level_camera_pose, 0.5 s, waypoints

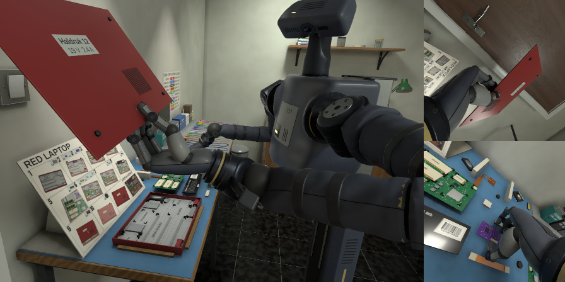R -80 501 1194, 0 100 0, -98 0 20, 32, tips 16 14 108, 16 79 109, 6 44 74, -10 40 66, -21 40 59. L -106 79 393, -50 -86 9, 86 -50 6, 0, tips 15 -41 124, 21 -53 124, 5 -50 125, -12 -46 118, -28 -53 108. Base. Camera 522, 1 29 96, 100 -4 0
R480625549500600500402500520032t500500500i500500500m500500500r500500500l500500500 L473520348450414509586450506000t500500500i500500500m500500500r500500500l500500500 B500500500

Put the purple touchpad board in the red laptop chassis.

R480629549500600500402500520032m500501499r499501500 L473520348450414508586450507000t500461476i498521489m500513493r501505497
